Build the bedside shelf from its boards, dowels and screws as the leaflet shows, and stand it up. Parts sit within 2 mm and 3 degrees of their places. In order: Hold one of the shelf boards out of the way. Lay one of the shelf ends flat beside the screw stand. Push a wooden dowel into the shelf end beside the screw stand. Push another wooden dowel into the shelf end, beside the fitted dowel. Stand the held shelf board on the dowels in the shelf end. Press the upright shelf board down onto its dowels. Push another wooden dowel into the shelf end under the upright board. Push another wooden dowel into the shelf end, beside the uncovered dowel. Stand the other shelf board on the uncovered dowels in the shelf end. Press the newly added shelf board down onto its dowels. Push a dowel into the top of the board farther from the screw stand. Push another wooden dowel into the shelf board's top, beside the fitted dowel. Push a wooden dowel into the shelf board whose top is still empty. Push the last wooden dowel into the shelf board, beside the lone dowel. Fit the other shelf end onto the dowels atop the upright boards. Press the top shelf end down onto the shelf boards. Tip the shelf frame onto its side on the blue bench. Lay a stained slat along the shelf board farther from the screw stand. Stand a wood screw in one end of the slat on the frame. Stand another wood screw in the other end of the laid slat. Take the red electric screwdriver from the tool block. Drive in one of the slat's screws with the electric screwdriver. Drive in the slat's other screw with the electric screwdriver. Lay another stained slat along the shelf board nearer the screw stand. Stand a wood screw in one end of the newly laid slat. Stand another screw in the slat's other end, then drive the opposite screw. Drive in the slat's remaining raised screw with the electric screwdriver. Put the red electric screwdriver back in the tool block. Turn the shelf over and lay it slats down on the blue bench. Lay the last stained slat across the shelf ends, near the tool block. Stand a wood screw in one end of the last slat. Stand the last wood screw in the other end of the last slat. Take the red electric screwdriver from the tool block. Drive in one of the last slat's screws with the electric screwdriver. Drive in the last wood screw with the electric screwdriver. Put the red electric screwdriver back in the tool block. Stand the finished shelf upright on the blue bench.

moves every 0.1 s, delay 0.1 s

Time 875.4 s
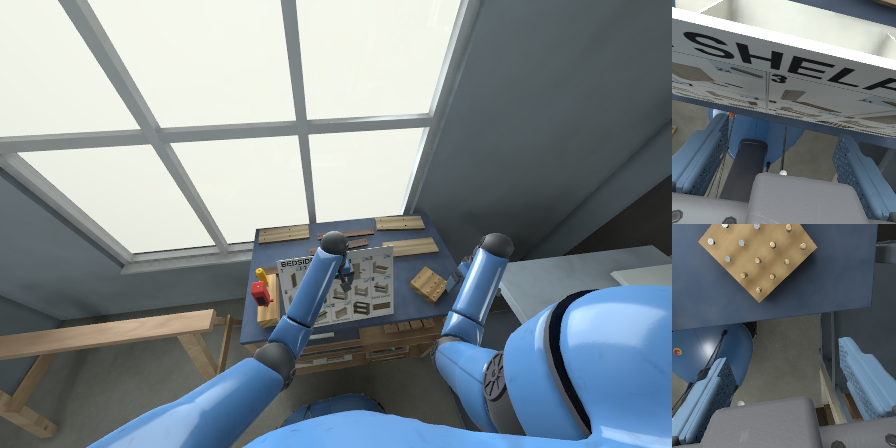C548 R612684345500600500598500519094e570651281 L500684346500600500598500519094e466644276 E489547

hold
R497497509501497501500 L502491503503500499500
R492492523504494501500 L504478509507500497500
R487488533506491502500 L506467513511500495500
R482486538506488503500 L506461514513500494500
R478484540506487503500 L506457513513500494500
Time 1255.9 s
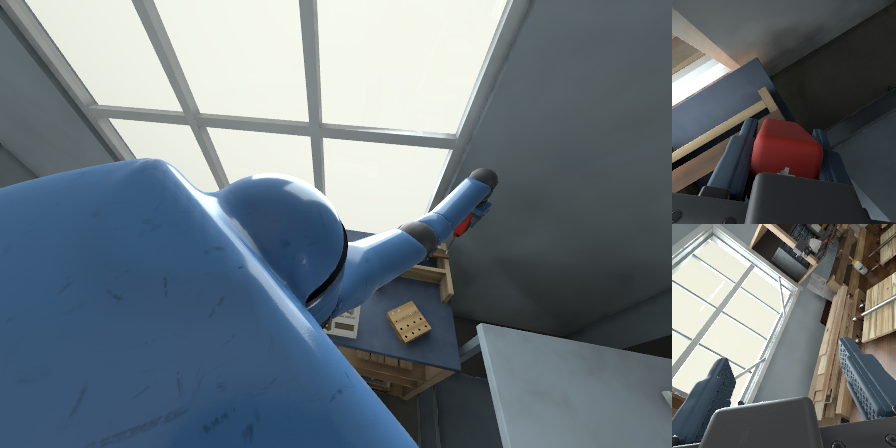C546 R623524077540501408433569472094e598603132 L626654402527594522561501420046e549606337 E562546

L499498500
hold
hold
L499500500
L500502501
L500502501499500500500
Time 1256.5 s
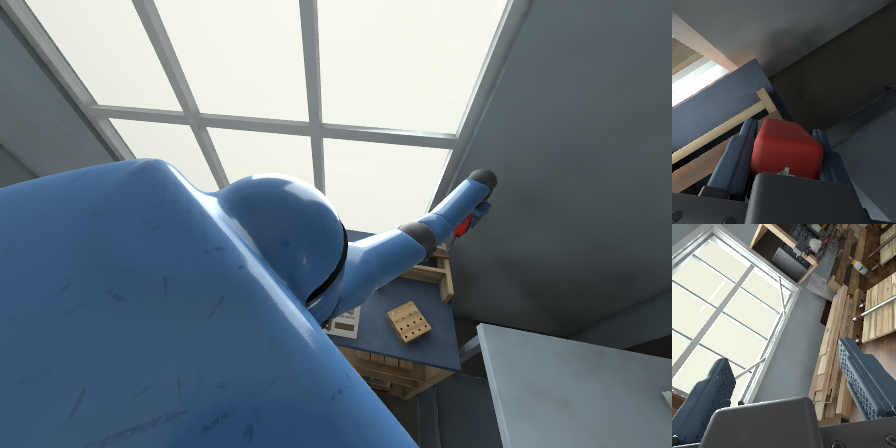C546 R623524077540501408433569472094e598603132 L626654402528593522560500420046e549606337 E562546

L500502501
L499502501
L499502500
hold
hold
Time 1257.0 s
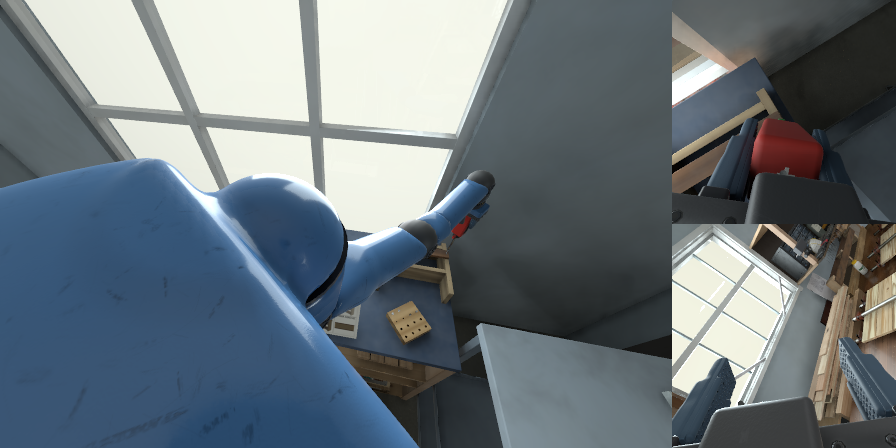C546 R623524077540501408433569472094e598603131 L626656403528594521560500420046e549605338 E562546

hold
L500499499
L500500499
L499501499
L499502500
L499504500
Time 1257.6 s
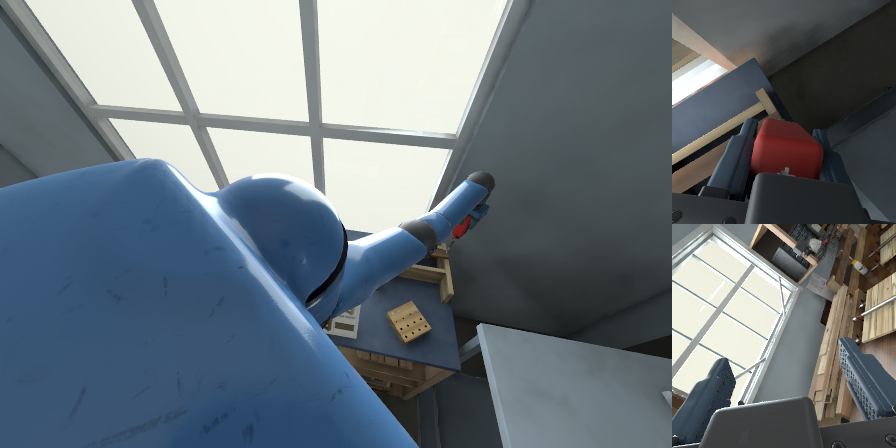C546 R623524077540501408433569472094e598603132 L626657402528594521560500420046e549605338 E562546

L499506500
hold
hold
hold
hold
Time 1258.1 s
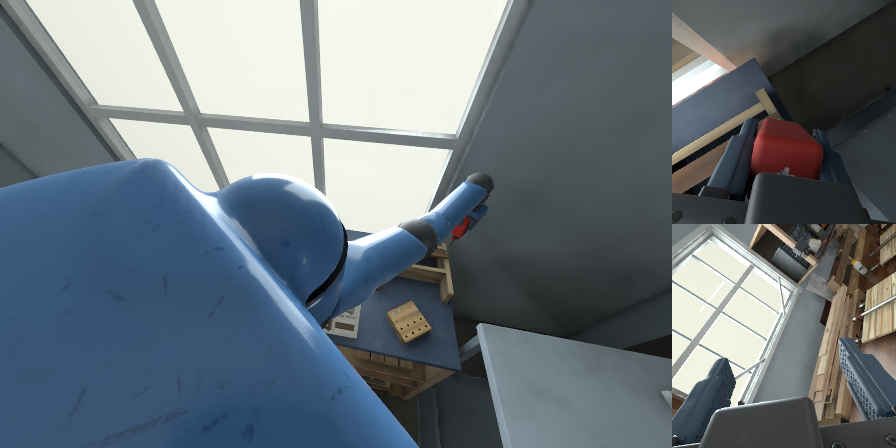C546 R623524077540501408433569472094e599603132 L626658403529593521560500420046e549605338 E562546

hold
L500504500
hold
hold
L500502499
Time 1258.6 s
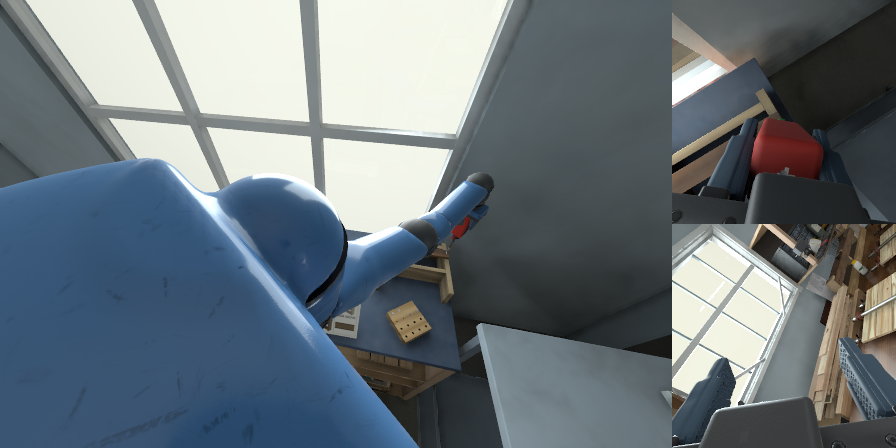C546 R623524077540501408433569472094e599603132 L626658403528593521560500420046e549604338 E562546

L500502499
hold
L500503499
L500504499
L500505500
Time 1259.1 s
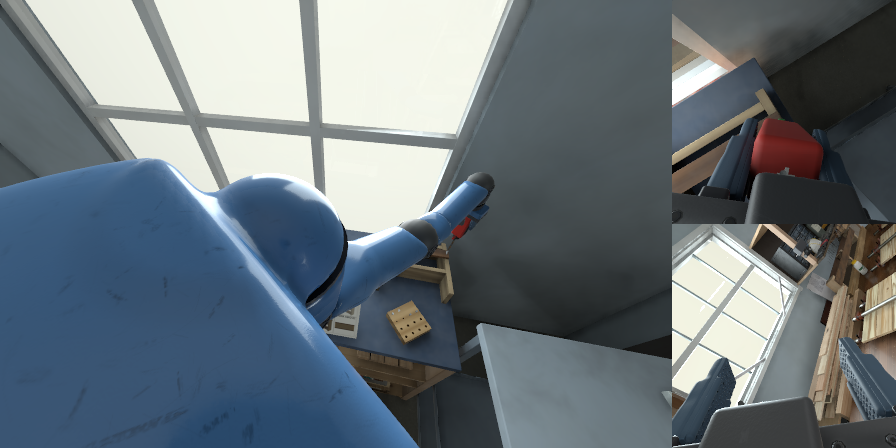C546 R623524077540501408433569472094e599603132 L626658403528594521560500420046e549604338 E562546

hold
L499506500
hold
hold
L499507500
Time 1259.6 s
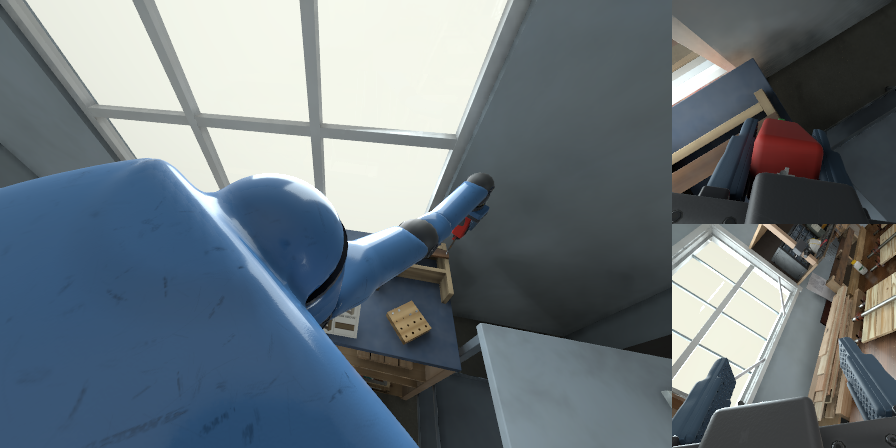C546 R623524077540501408433569472094e599603132 L627658403529593521560499420046e550604338 E562546

hold
hold
L499508501
hold
hold
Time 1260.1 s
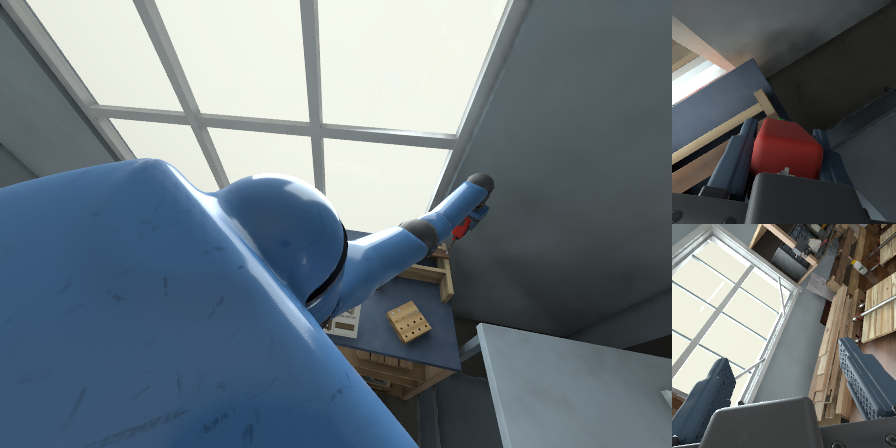C546 R623524077540501408433569472094e599603132 L627658403529593521560499420046e550604339 E562546

hold
hold
hold
L499504500
L499502500
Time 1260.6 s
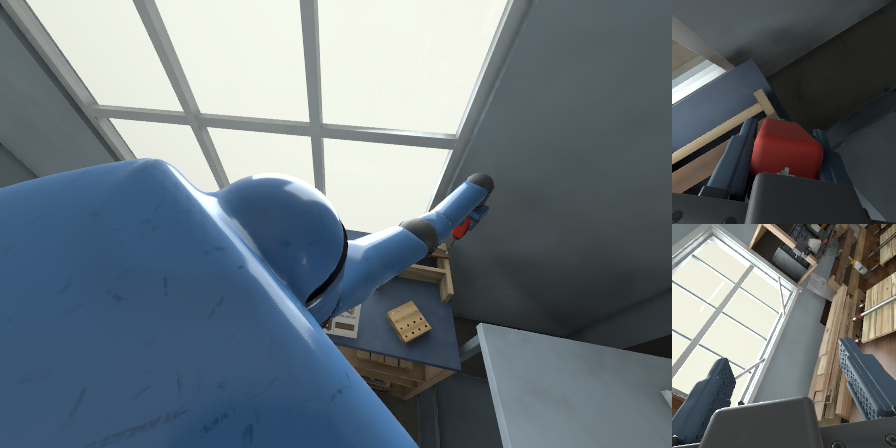C546 R623524077540501408433569472094e599603132 L627658403529593521560499420046e550604339 E562546

L499501500
L498501500
hold
hold
L498502501
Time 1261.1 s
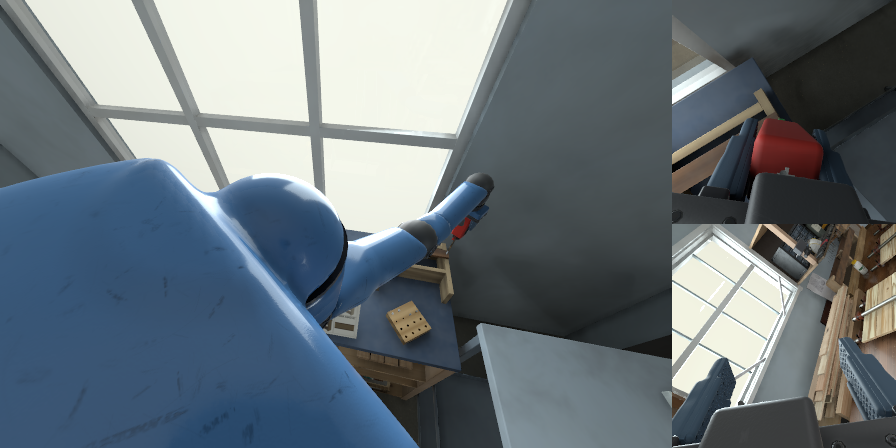C546 R623524077540501408433569472094e598603132 L626658402529593521560499420046e549605338 E562546

L499504501
hold
hold
L499505501
hold
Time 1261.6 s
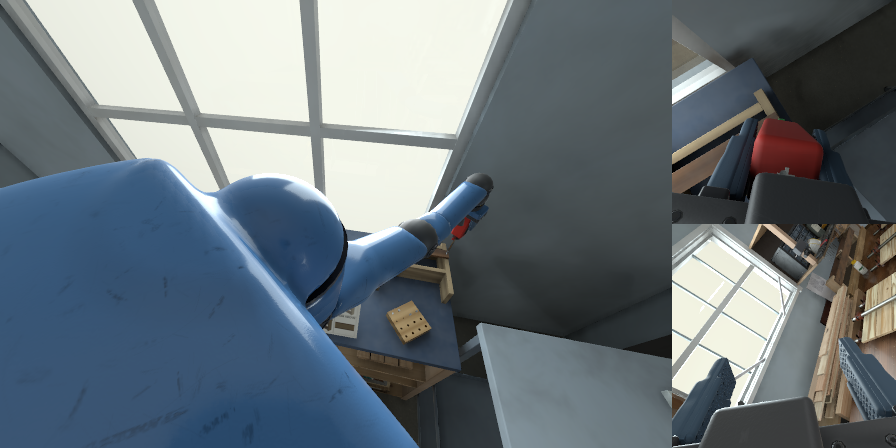C546 R623524077540501408433569472094e599603132 L627658403529593521560499420046e549605339 E562546

L499506500
hold
hold
L499507501
hold
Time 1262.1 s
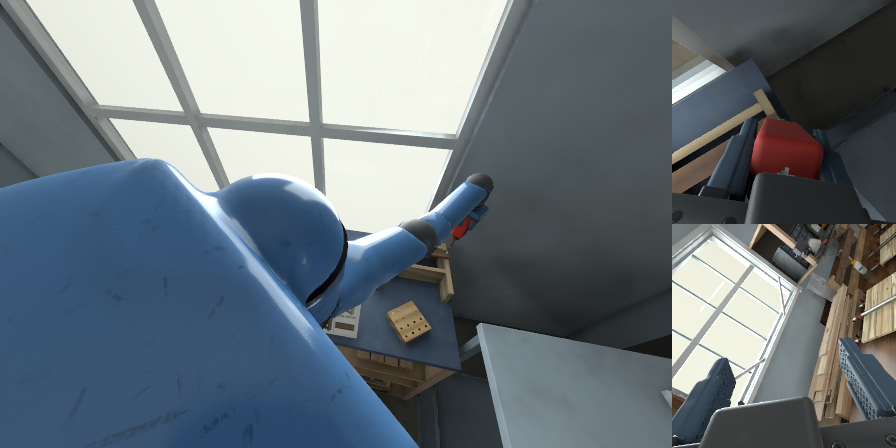C546 R623524077540501408433569472094e599603132 L627658403529593521560499420046e549604339 E562546

hold
hold
hold
hold
hold
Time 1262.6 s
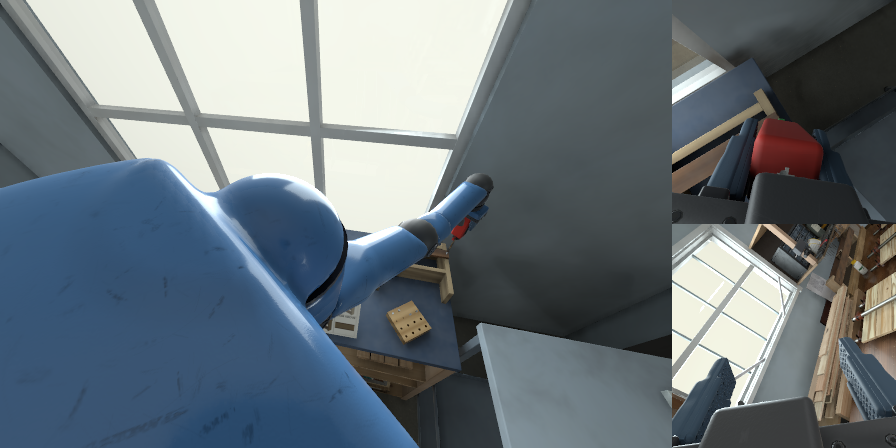C546 R623524077540501408433569472094e599603132 L627658403529593521560499420046e549604339 E562546

L499507501
L499508501
hold
L499509501
L499510501
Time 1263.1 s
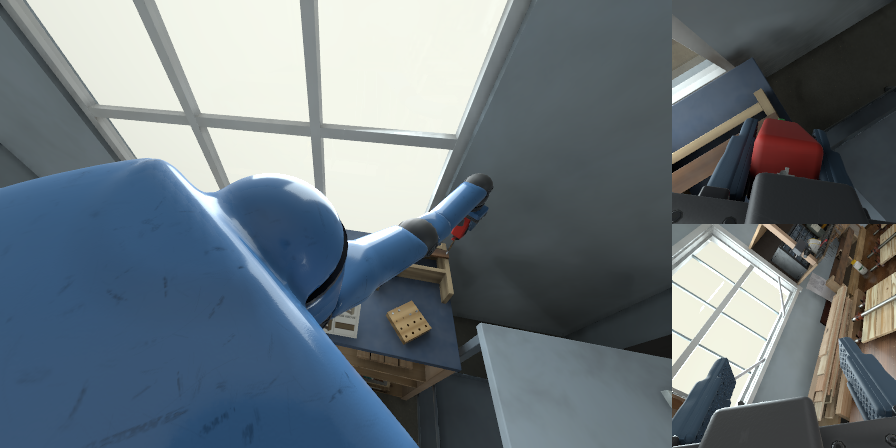C546 R623524077540501408433569472094e599603132 L627658403529593521561499420046e550604339 E562546

hold
L500511502
L500512502
hold
L499513501
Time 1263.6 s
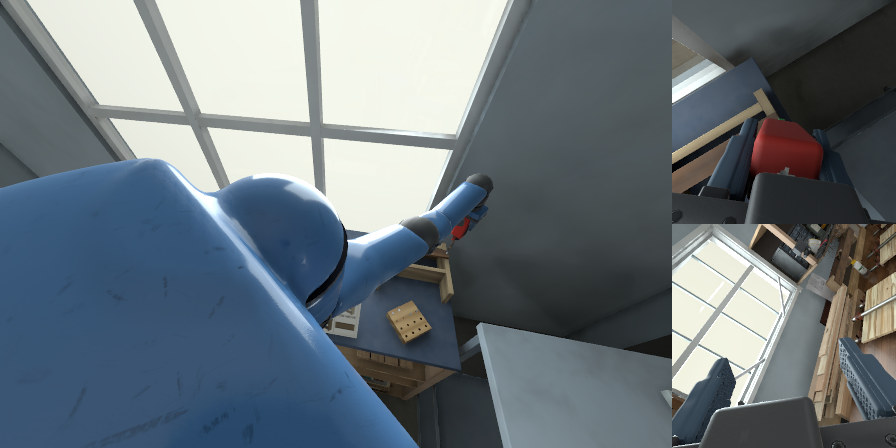C546 R623524077540501408433569472094e599603133 L627659403529593521561499420046e550603340 E562546

L500513502
L500514502
hold
L499515502
hold
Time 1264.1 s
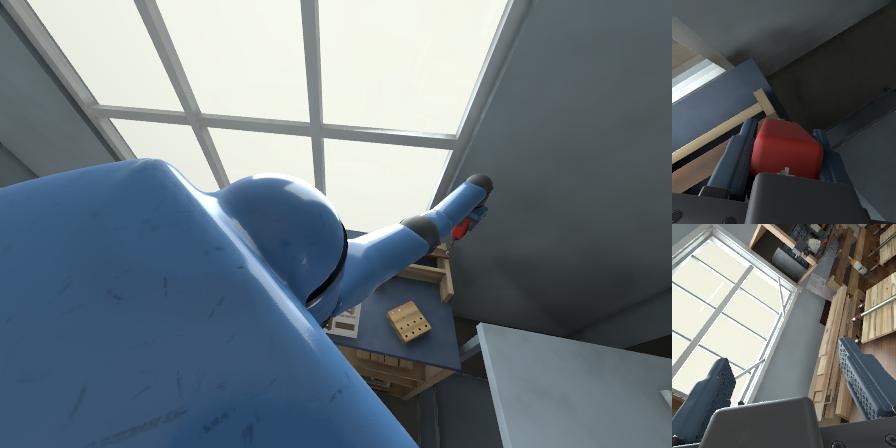C546 R623524077540501408433569472094e599604133 L627659404529593521561499421046e550602340 E562546

L500515502
L500516502
L500516502
L500517502
L500517502
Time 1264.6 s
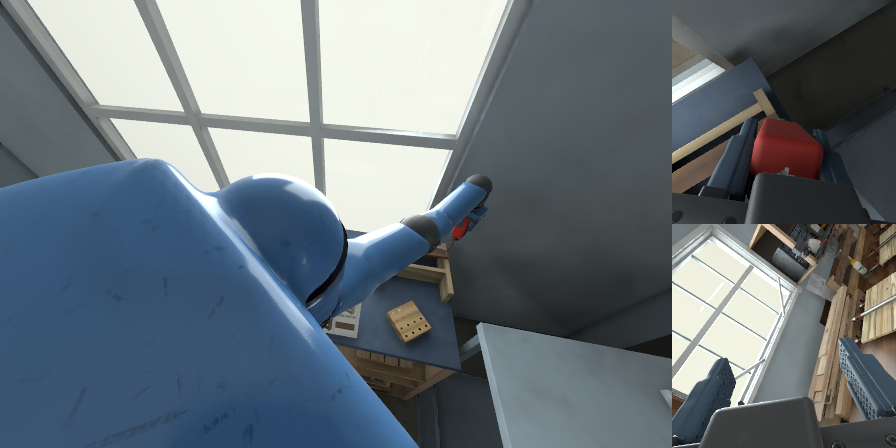C546 R623524077540501408433569472094e599604133 L627660404529593521561499421046e551602340 E562546

L500518502
hold
L500518502
L500518502
L500518502
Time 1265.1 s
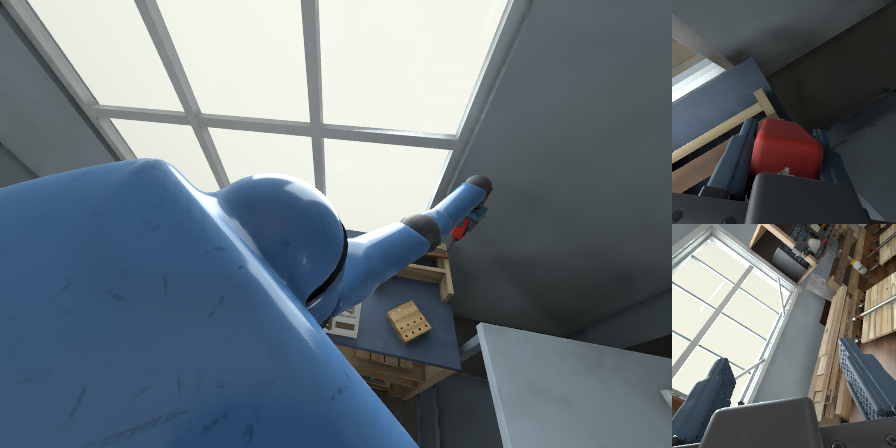C546 R623524077540501408433569472094e599604133 L628660404529593521561499421046e551601341 E562546

hold
L500518502
hold
hold
hold
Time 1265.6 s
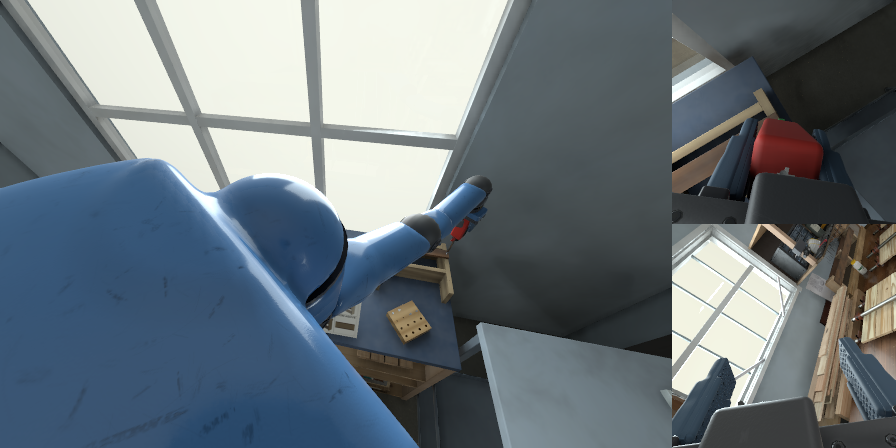C546 R623524077540501408433569472094e599603133 L628660404529593521561499421046e551601341 E562546

L500517502
L500517502
L500517502
L500517502
L500517502
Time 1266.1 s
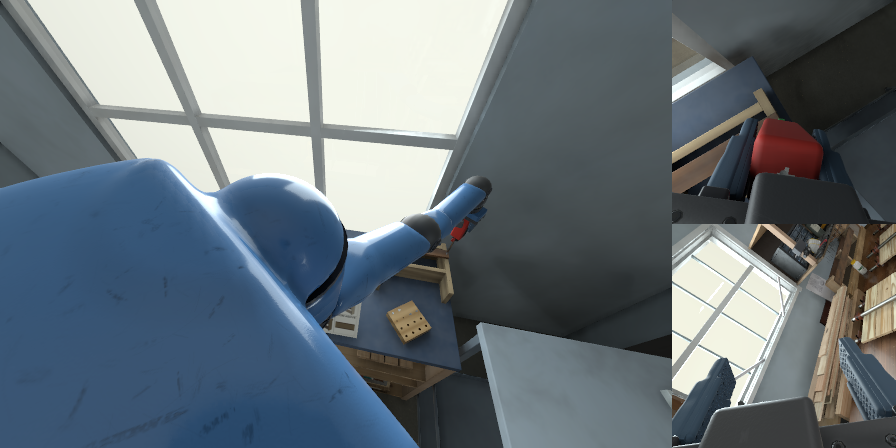C546 R623524077540501408433569472094e599603133 L628661404529593521561499421046e551601341 E562546

L500517502
L500517502
L500517502
hold
L500517502
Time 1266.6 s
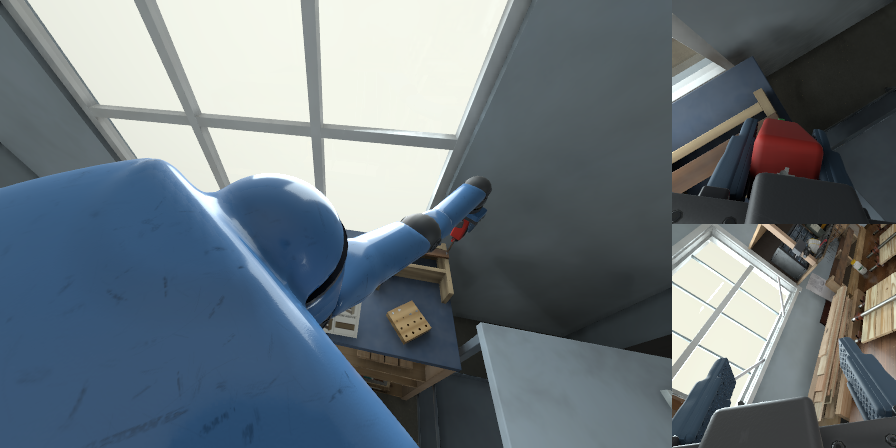C546 R623524077540501408433569472094e599603133 L628661404529593521561499421046e551601341 E562546

hold
hold
hold
hold
hold
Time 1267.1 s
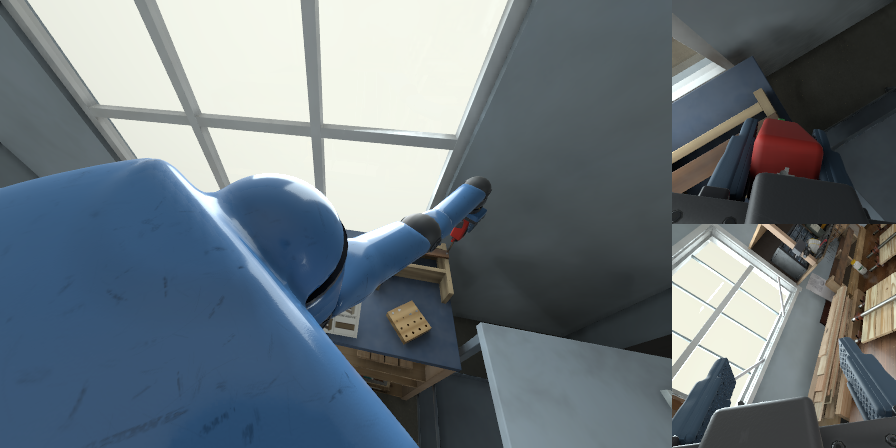C546 R623524077540501408433569472094e599603133 L627661404529594521561499421046e551601341 E562546

L500517502
L500518502
L500519502
hold
hold
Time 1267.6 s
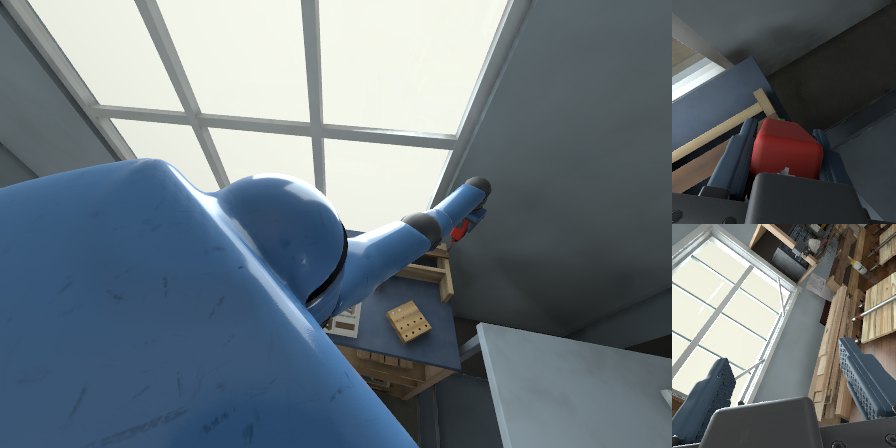C546 R623524077540501408433569472094e600603133 L628662404529593521561499421046e551600341 E562546

L500519502
hold
hold
hold
L500519502
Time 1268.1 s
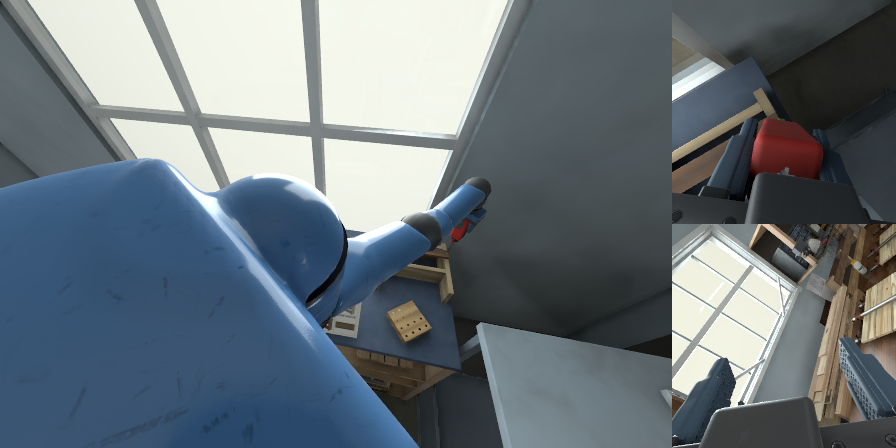C546 R623524077540501408433569472094e599603133 L628662404529593521561499421046e551601341 E562546

hold
hold
hold
L500519502
hold
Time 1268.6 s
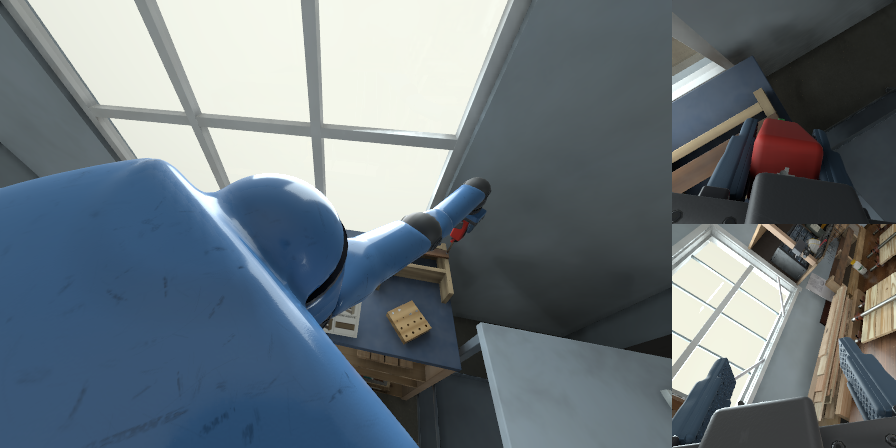C546 R623524077540501408433569472094e599603133 L628662404529594521561499421046e551600341 E562546

hold
hold
L500519502
hold
hold
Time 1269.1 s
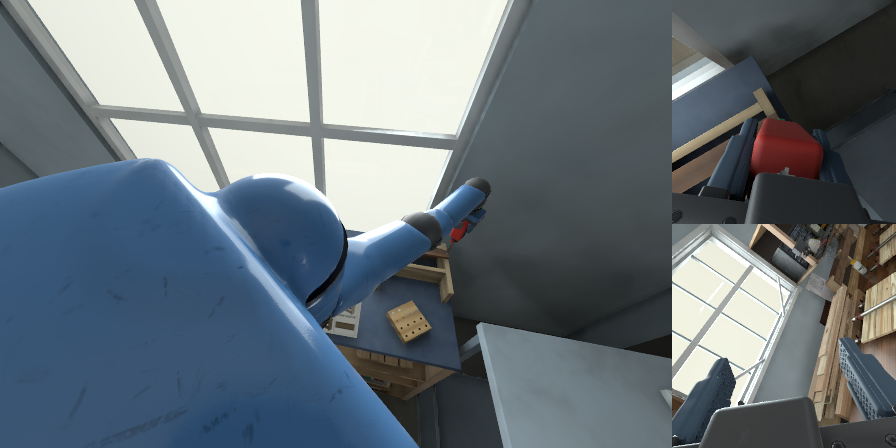C546 R623524077540501408433569472094e599603133 L628662404529594521562499421046e552600341 E562546

L500519502
hold
L500519502
hold
hold
